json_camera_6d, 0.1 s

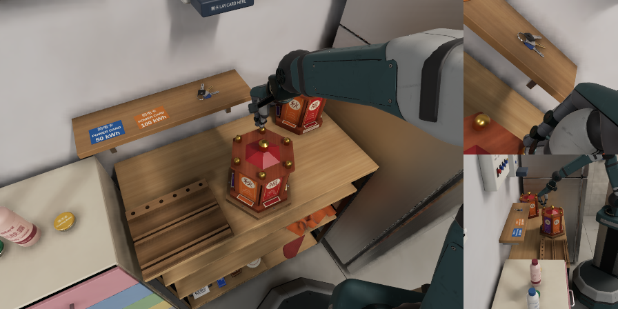R 76 -88 698, 4 66 75, -34 -70 63, 0, tips 15 41 125, 23 47 125, 6 48 125. Base. Camera 730, -1 -60 -80
{"arm": {"position": [0.076, -0.088, 0.698], "rotation": [-0.941, 0.279, -0.194, -0.337, -0.697, 0.633], "gripper": 0.000, "thumb": [0.015, 0.041, 0.125], "index": [0.023, 0.047, 0.125], "middle": [0.006, 0.048, 0.125]}, "base": [0.000, 0.000, 0.000]}

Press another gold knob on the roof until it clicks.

{"arm": {"position": [0.047, -0.076, 0.690], "rotation": [-0.918, 0.324, -0.229, -0.394, -0.679, 0.620], "gripper": 0.000, "thumb": [0.016, 0.047, 0.123], "index": [0.023, 0.049, 0.124], "middle": [0.006, 0.049, 0.124]}, "base": [0.000, 0.000, 0.000]}
